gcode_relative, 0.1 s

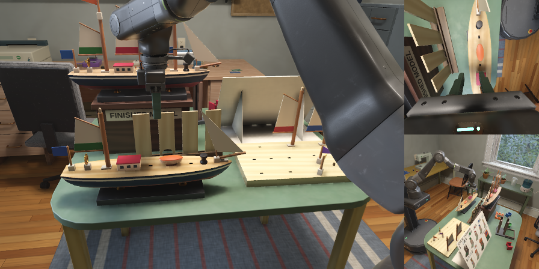R 627 279 243, 0 1 -100, -100 6 0, 34. Base. Camera -97 303 524, 88 -18 -44, -19 -98 2

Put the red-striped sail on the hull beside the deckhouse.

G91 G1 X6.1 Y-23.5 Z1.4
